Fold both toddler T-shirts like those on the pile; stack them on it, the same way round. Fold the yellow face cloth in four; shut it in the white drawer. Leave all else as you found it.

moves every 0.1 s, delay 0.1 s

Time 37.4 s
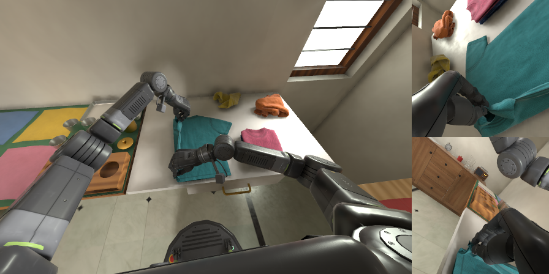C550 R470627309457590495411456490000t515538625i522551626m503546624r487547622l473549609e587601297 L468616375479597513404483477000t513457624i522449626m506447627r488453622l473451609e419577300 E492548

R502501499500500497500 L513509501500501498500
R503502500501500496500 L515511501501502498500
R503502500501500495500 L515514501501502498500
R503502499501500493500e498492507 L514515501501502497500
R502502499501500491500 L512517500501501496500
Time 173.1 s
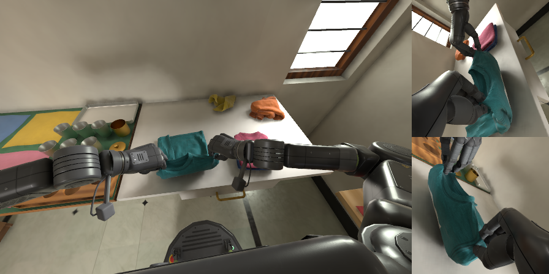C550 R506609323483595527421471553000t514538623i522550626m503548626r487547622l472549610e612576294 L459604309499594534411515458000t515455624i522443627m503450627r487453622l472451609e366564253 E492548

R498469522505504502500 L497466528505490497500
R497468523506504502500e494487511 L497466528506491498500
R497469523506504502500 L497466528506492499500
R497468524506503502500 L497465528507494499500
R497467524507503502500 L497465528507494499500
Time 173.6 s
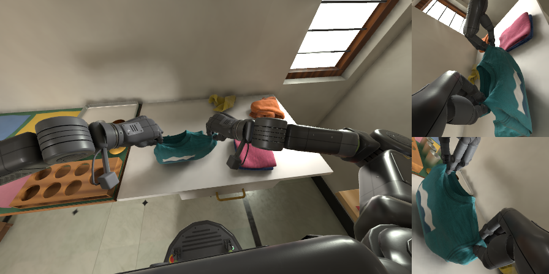C550 R504593335482591537426463556000t514538623i522550626m503548626r487547622l472549610e609571299 L457587324497591542419523446000t515455624i522443627m504450627r487453622l472451609e368560260 E492548

R497466525507503502500 L497465528507494500500
R497467525507504502500 L497464528507494500500
R497467526507504502500 L497464528506494500500e508486517
R497467526507503502500 L497465529506494499500
R497467527506503502500 L497466530507494500500
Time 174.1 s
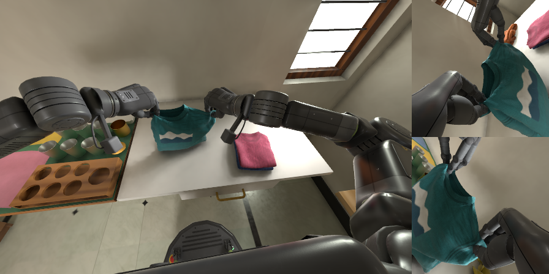C550 R503577348482586548430454555000t514538623i522550626m503548626r487547622l472549610e604566304 L455569339493586551425529441000t515455624i522443627m504450627r487453622l472451609e372554268 E492548

R496468527506503502500e490488510 L497467530507494500500
R496470528507504502500e490489510 L497468530507495500500
R496472528507504502500 L496470530507495500500
R496474529507503503500 L496473531507494499500
R496475530507503503500 L496474532507494499500
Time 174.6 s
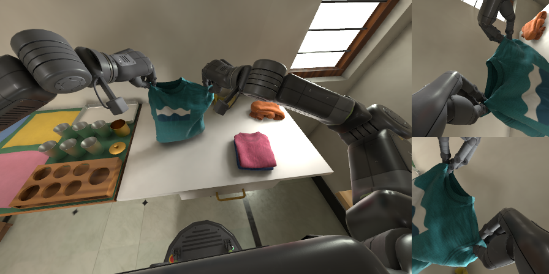C550 R500562363483579558435446554000t514538623i522550626m503548626r487547622l472549610e599561309 L453554355489580559430536438000t515455624i522443627m504450627r487453622l472451609e378550276 E492548

R496477532507503502500 L496477534506494500500
R495478535506503501500 L495478538506495501500
R495479541505502501500 L494479543505495501500e519489519
R494479545504502501500 L494479548504496500500
R494480548504502501500 L494479551504496500500
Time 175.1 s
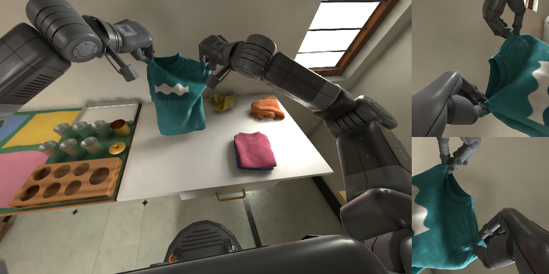C550 R498551382483573566439440551000t514538623i522550626m503548626r487547622l472549610e590558315 L451543375483574565436542435000t515455624i522443627m504450627r487453622l472451609e387546285 E492548

R493481549504502501500e475489512 L493481552504496501500
R494482547505502501500e475488511 L493483550504495501500
R495484542505502501500 L494484545504495501500
R496488533504502501500 L496487535504495501500
R497491524504502501500 L497491526504496501500
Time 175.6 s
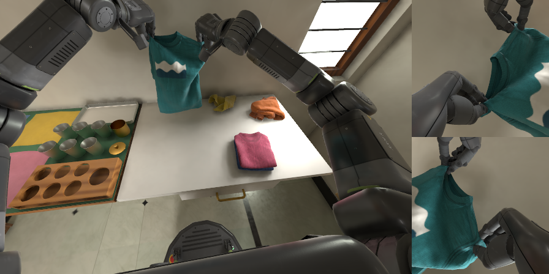C550 R495543405484569571442436549000t514538623i522550626m503548626r487547622l472549610e578553319 L447535399477571567441545433000t515455624i522443627m504451627r487453622l472451609e401541295 E492548

R498500512 L498500512
R500511501501500500500 L500510500502499501500
R501528490499499500500 L501527489501500501500
R502540484498498500500 L502540482499502502500e480522489
R503545481497498499500 L502546478498503502500e479523488
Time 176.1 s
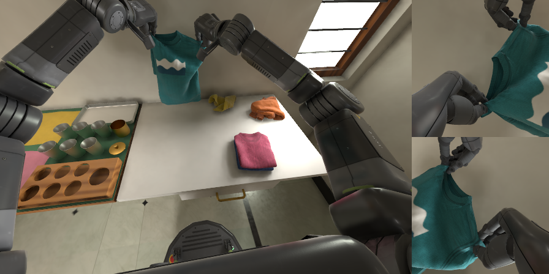C550 R494549408484567572442435549000t514538623i522550626m503548626r487547622l472549610e579559319 L447541402475568568442546433000t515455624i522443627m504451627r487453622l472451609e399547294 E492548

R503541480497499499500 L503542476498502502500e481520488
R504536478497499499500 L504538475498502502500e484522488
R504534476497498500500 L504535474498502502500e485519488
R504531474497498500500 L504532472498502502500
R504532473497499499500 L504533471497502502500
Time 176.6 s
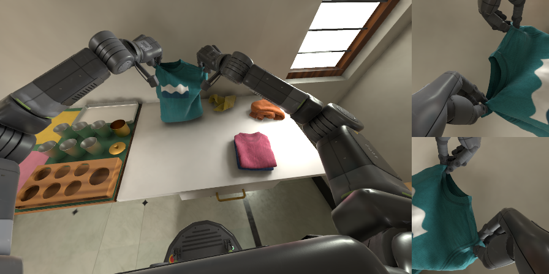C550 R496569397483571568440437550000t514538623i522550626m503548626r487547622l472549610e586570314 L449561390475569568437541434000t515455624i522443627m504451627r487453622l472451609e390557288 E492548

R504530472497499499500e514515489 L504532470497503502500
R504530471497498499500e515514488 L504532469497503502500
R504529470497498499500e515514487 L504531468497502502500
R504529470497499499500 L504531468498502502500
R505529470497499499500 L505531468498502503500
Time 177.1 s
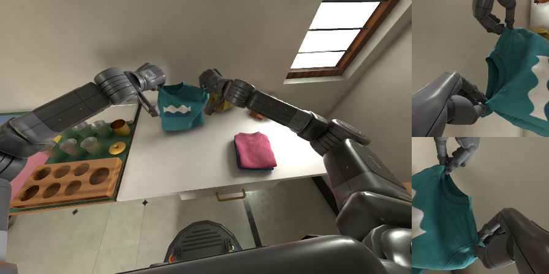C550 R498584383483574564438441552000t514538623i522550626m503548626r487547622l472549610e593578308 L451577375475571565433536435000t515455624i522443627m504450627r487453622l472451609e384564281 E492548

R504529470496498500500 L504532468497502503500
R505529470496498499500 L504531468497502503500
R504528471497499499500 L504531469497503502500
R504529472497499498500 L504531469497503503500
R503530472497499498500 L505532469497503503500
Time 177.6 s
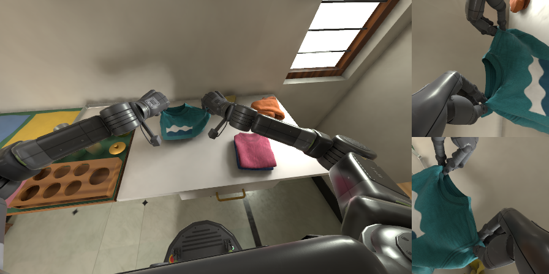C550 R500599369482578560436444554000t514538623i522550626m503548626r487547622l472549610e599586301 L453594360475573563429530437000t515455624i522443627m504450627r487453622l472451609e379572274 E492548

R504530473497499498500e508511487 L505532470497502504500e496511489
R504529473497499498500e508510487 L505531470497502504500e496510490
R504529473496499498500e507510487 L504531469497502504500
R503528471496499498500e506511487 L504531469496503504500
R504525472497499498500 L505530468496503504500
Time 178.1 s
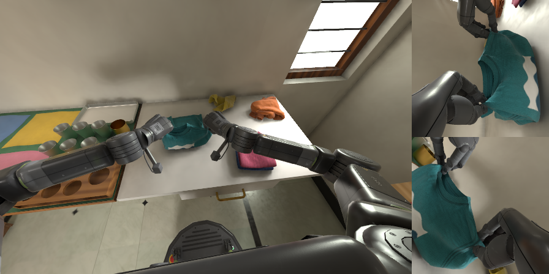C550 R501615355484582555434450556000t514538623i522550626m503548626r487547622l472549610e602592294 L455610345473574561425523438000t515455624i522443627m504450627r487453622l472451609e378578268 E492548

R504524472497500498500 L505530468496502504500
R504522472496499498500 L505530467497502504500
R504519473496499499500 L504528468497503505500
R504514478497499499500 L504522473497503504500
R503510483497499499500 L503517480497502503500
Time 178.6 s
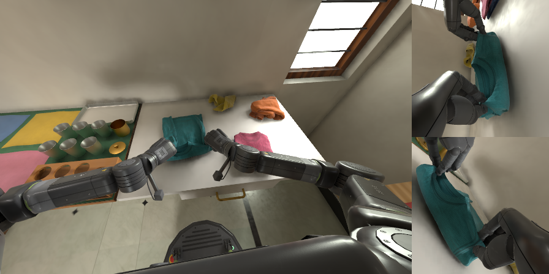C550 R503626342485585550432455558000t514538623i522550626m503548626r487547622l472549610e605596287 L457625329470576558420513441000t515455624i522443627m504450627r487453622l472451609e377585263 E492548

R501505491 L502509489
hold
hold
hold
hold
hold
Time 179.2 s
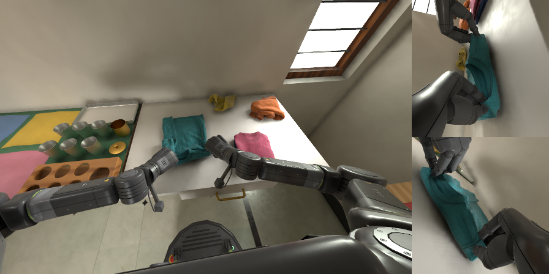C550 R504628338486587548431457558000t514538623i522550626m503548626r487547622l472549610e606597286 L458628325469576557419511442000t515455624i522443627m504450627r487453622l472451609e378586262 E492548

R500500500
L499499501
hold
L500499500500500501500
hold
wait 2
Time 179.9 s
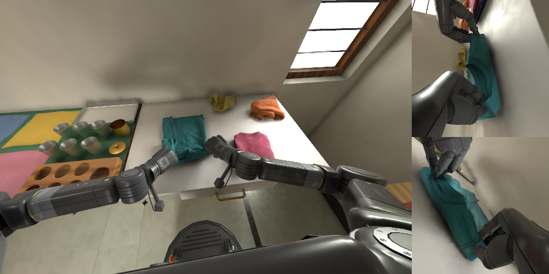C550 R504628339486587548431457558000t514538623i522550626m503548626r487547622l472549610e605597286 L458628325469576557419510442000t515455624i522443627m504450627r487453622l472451609e378586263 E492548

R500498500499500499500t507537479i496474486m502487492r500501500 L499498500498501499500t506461475i497530486m502515491r500499500
R500497500497500498500t505524489i498486493m501497496r499508501l499505500 L499497500497502499500t504476486i498518492m501505495r499492501l498493501
R500497500t502500499i499507499m500516501r499517501l498517501 L499497500497501499500t501504498i499498498m500487500r499482501l498484501
Rt501483502i499521500m500520500r500520500l499524500 Lt500523501i499485499m501479499r500476500l499477501
Rt500478502i495522500m501523500r500521500l501519500 Lt500527501i500483498l501483500
Rt500478502i497520499m501514499r501512499 Lt500524502i500484499m501485499r501489499l501490499
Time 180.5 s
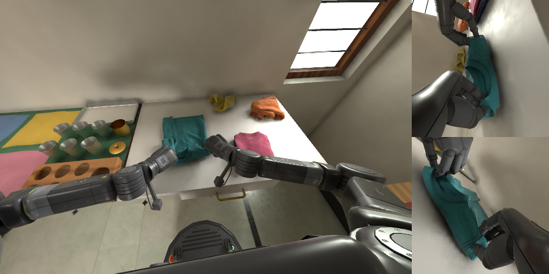C550 R504628338487588546430459559016t515533623i523562626m504564626r487564622l471567610e605596288 L458628325471579555419510442014t515465624i521436626m504436626r487434622l471433610e377585263 E492548

Rt500491501i498508500m500506499r501507499l501505499 Lt500510500i500494499m500494499r501495499l502494499
R500499500499499500500t500499500i499502500 Lt500501500l501496499
R500497500496499498500r500501500 L500497499496502499500
R500495499494499496500 L500495498492504498500i500501500
R499495495492498496500 L500495495490504497500e493482502
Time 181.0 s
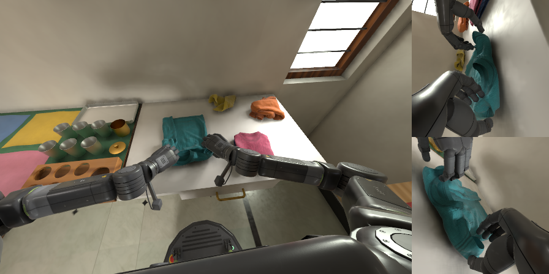C550 R504628338489590543429463560039t515520624i520574625m504573625r488574621l472575609e605594290 L458627325472581552418508443038t515480624i521426625m504427625r488426621l473424609e376582263 E492548

R500498491491496496500i501499500 L500498490490504497500
R501500485491495497500 L501498485490505497500
R502500480491495497500 L502498480490505497500
R501500476491496497500e503490505 L502498478490505496500
R501500475491496497500 L502499477490505496500
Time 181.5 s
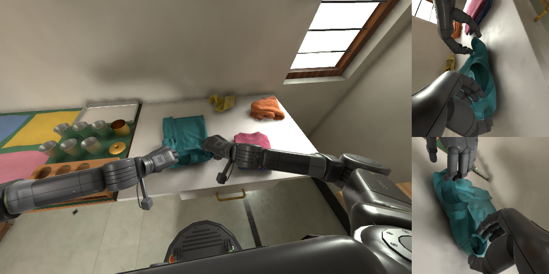C550 R504628331492596528423476559039t515520624i521573625m504573625r487574622l472575609e606589293 L459627318480590539414503449038t515480624i521426625m504427625r488426621l473424609e373576261 E492548

R501500477490495497500 L501499478490505497500
R502500479490495497500 L501498481490505497500
R502499484492495497500 L500498486491504497500
R502498488494494498500 L499498491492504497500
R503495491495493498500 L498496493493504498500
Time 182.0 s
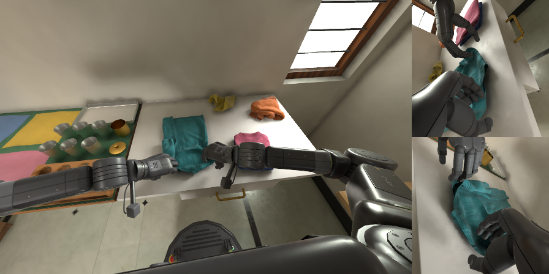C550 R505628321495599513417489555039t515520624i521573625m504573625r487574622l472575609e607585295 L459627309488596526410501456038t515480624i521426625m504427625r488426621l473424609e370571259 E492548

R505492492496492498500 L496492494494504498500
R508487494497492498500 L495488495494504498500
R510484495497492498500 L494485496494504498500
R511481496497492498500 L494483496495504498500
R512479496496492498500 L493481496495504498500
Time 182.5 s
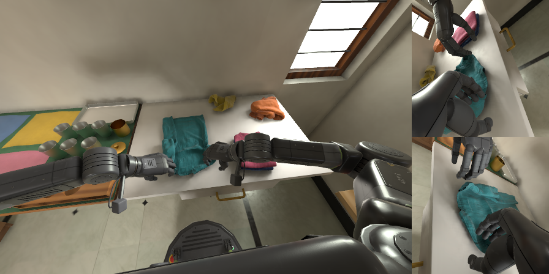C550 R509623317498600506410495544039t515520624i521573625m504573625r487574622l472575609e611578295 L457622306493598516407500463038t515480624i521426625m504427625r488426621l473424609e368566256 E492548

R513477498496492498500 L492479497494504498500
R514476499497493499500 L491478498494504498500
R512479501498494499500 L492481499495503498500
R509484500498495499500 L495485499497502498500
R505491500 L498491499e500494499
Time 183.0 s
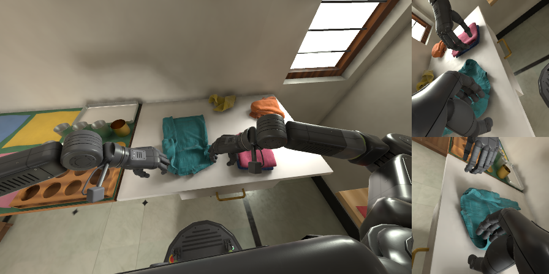C550 R515612316499600501405499533039t515520624i521573625m504573625r487574622l472575609e615569293 L453612304498600508405500469038t515480624i521426625m504427625r488426621l473424609e366561253 E492548

Le500496500
hold
R500500500
hold
B504501500
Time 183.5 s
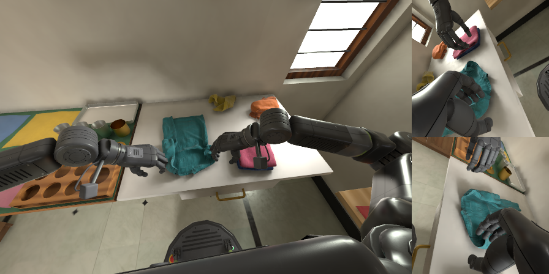C550 R516611316500600500405500531039t515520624i521573625m504573625r487574622l472575609e615569293 L453611304498600507405501469038t515480624i521426625m504427625r488426621l473424609e366560253 E492548

B515503499
B527506499
L498502505499500500500 B533507499
B527506499
B513503499
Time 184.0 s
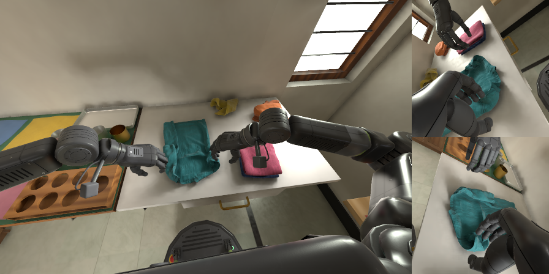C550 R516611316500600500405500531039t515520624i521573625m504573625r487574622l472575609e616569292 L453612304498600506405500469038t515480624i521426625m504427625r488426621l473424609e366560252 E492548

hold
hold
hold
hold
hold
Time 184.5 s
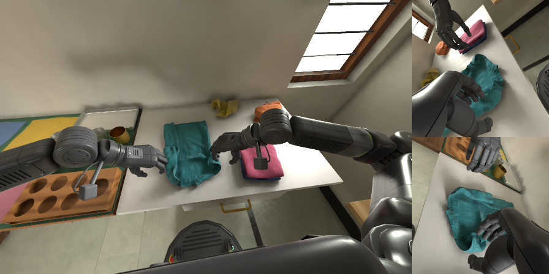C550 R516611317500600501405500531039t515520624i521573625m504573625r487574622l472575609e615569294 L453611304498600507405500469038t515480624i521426625m504427625r488426621l473424609e365560254 E492548

hold
hold
hold
hold
hold
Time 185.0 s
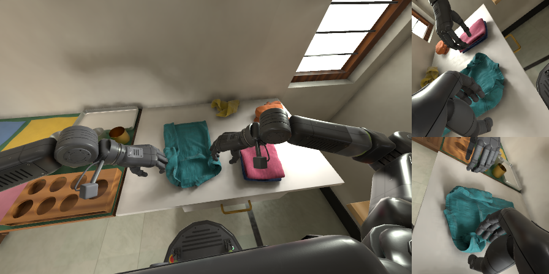C550 R516611316500600500405500531039t515520624i521573625m504573625r487574622l472575609e615569293 L453611304498600507405500469038t515480624i521426625m504427625r488426621l473424609e366560253 E492548

R502498510t500501500i500499500m500499500r500499500 L503498502t500499500i500501500m500501500r500501500l500501500
R503496521500501500500t500504500i499497500 L507497505499501500500t500495499i500502500
R504495533500502500500t500501500i500499500 L513495508498502500500t500499500i500501500
R504495541500502500500 L518494510498502499500t500494499i500502500m500501500
R503495546500502500500i500501500 L522495511498502499500t500502500i500500501
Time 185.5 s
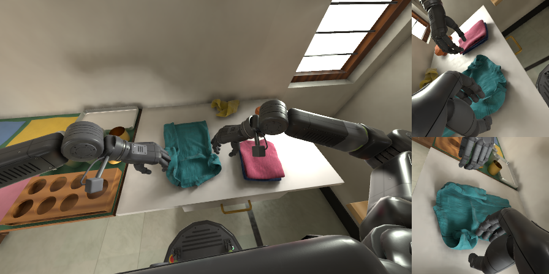C550 R517610328500600500406500533035t515522624i521572625m504572625r487573622l472575609e613569295 L458610306499600505404500471034t515477624i521428625m504428625r488427621l473425609e368560259 E492548

R501496546500503500500 L523496512497503499500
R498498544500503500500 L524497512497503500500t500503501i500499500
R497499544 L525498512498502499500
R495499544501502501500 L526499512498502499500
R492499544501502501500e478499518 L528499513499502499500m500499500
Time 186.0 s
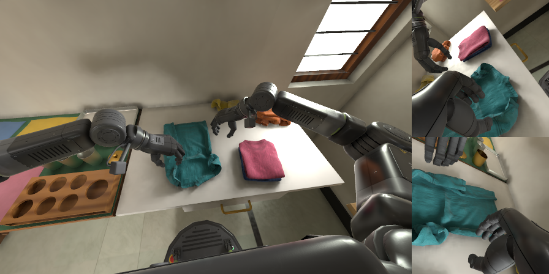C550 R516609351500600500407500536036t515521624i521572625m504572625r487573622l472575609e605570303 L470609313500600500403500475035t515479624i521428625m504428625r488427621l473425609e377562274 E492548

R487502543501502501500 L531500514500503500500
R482504544502502501500 L535501516e529500532
R478508543 L537504516500502500500e531501531
R476510542501501502500 L538504516500502500500
R475513539501501502500 L537506515501503500500
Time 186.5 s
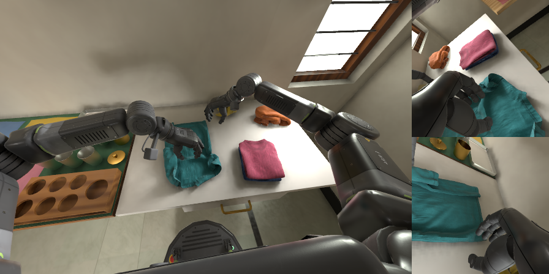C550 R507612373498600500408498539036t515521624i521572625m504572625r487573622l472575609e588571313 L487610321500600499402499479036t515478625i521428625m504427625r488427621l473425609e391563289 E492548

R477516534502502502500 L536508512
R480519528 L532510509501502499500
R484522521502501501500 L528512506
R489524514 L520514503500501500500
R494523507 L513514501
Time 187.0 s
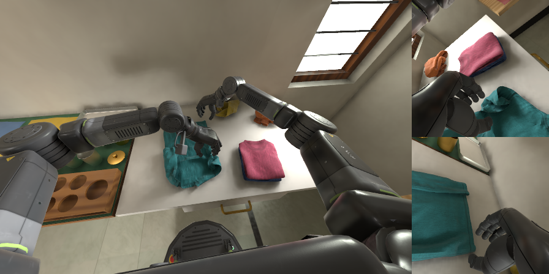C550 R498622386495600502409495540036t515521624i521572625m504572625r487573622l472575609e572576317 L502616325500600499402500482036t515478625i521428625m504427625r488427621l473425609e405567297 E492548

R497514503 L506509500
L502503499
hold
hold
hold
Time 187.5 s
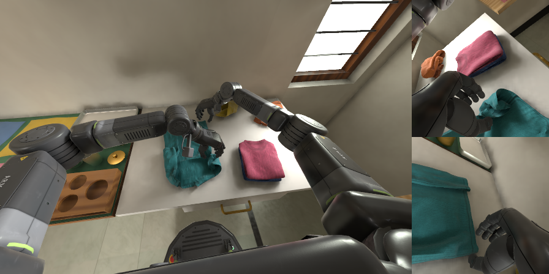C550 R497626387495600502409495540036t515521624i521572625m504572625r487573622l472575609e570577317 L504619326500600500402500482036t515478625i521428625m504427625r488427621l473425609e407568298 E492548

hold
R500501498 L499502499
R500503498 L499506498
R500506497 L499511497e499503499
R500508497 L500514497
R500509497 L500515497
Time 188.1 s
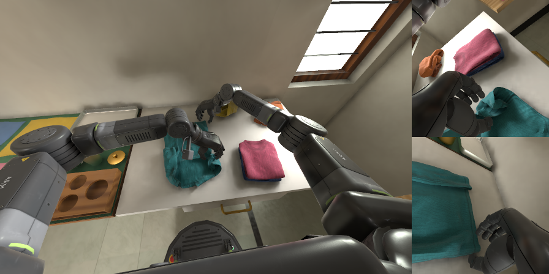C550 R497629387495600502409495540036t515521624i521572625m504572625r487573622l472575609e570579317 L504623325500600500402500482036t515478625i521428625m504427625r488427621l473425609e407570297 E492548

R500509497 L500516497
R499509496 L499516497
R499509496e499502500 L499515497
R499507497 L499512498
R500504499 L499509498
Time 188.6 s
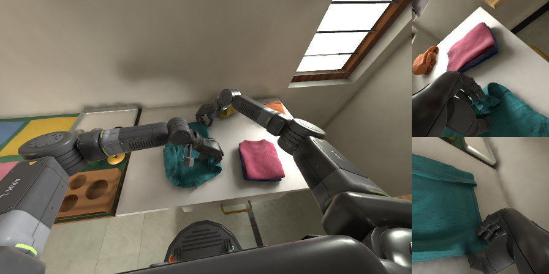C550 R497634386495600502409495540036t515521624i521572625m504572625r487573622l472575609e570580316 L504631324500600500402500482036t515478625i521428625m504427625r488427621l473425609e407574296 E492548

R500502498
hold
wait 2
R500502499i500499500m500499500l500499500 Lt500499500l500501500
R499502500t500504501i500495500m500495500r500495500l500495500 L501499499t500495500i500505500m500504500r500504500l500505500
R497502500500500501500 L502499499
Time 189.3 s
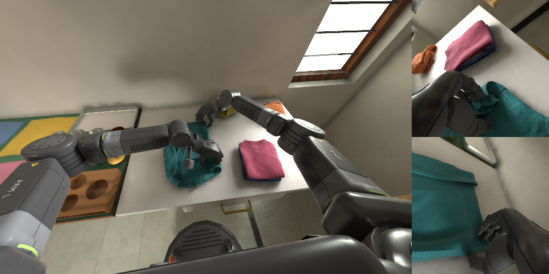C550 R497634386495600502409495540036t515521624i521572625m504572625r487573622l472575609e570580317 L504632324500600500402500482035t515478625i521428625m504427625r488427621l473426609e407575296 E492548

R496502500i500495500m500495500r500495500l501495500 Lt500495500m500504500r500504500l500505500
R496503500t500507500i500495500m500495500r500495500l501495500 L501500500t500495500i500505500m500504500r500504500l500505500
R496503500t500508499i500495500m500495500r500495500l500495500 Li500505500m500504500r500504500l500505500
R496503500501500501500t500509499i500495500m500495500r500495500l500495500 L500499500t499496500m500504500r500504500l500505500
Rt500509499i500494500m500495500r500495500l500495500 L500499500t499496500i500505500m500504500r500504500l500505500
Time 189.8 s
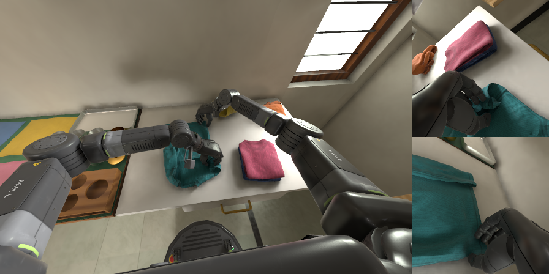C550 R495634387495600502409494541025t515524625i521564626m504564625r487565622l472567609e568580317 L504632324500600500402500482021t516471625i521436625m504434625r488434621l472434609e408575296 E492548

R497503499i500494500m500495500r500495500l500495500 L501499500t500496500i500505500m500504500r500504500l500505500
R497503499500500502500t500507500i500494500m500495500r500495500l500495500 Lt500495500i500505500m500504500r500504500l500505500
R496503500t500507500i500494500m500494500r500495500l500495500 Lt500495500i500505500m500504500r500504500l500505500
R496503500t500507500i500494500m500494500r500495500l500495500 L500499499t500495500i500505500m500504500r500504500l500505500
R496503500501500501500t500509499i500494500m500494500r500495500l500495500 L501499499t500495500i500506500m500504500r500504500l500505500
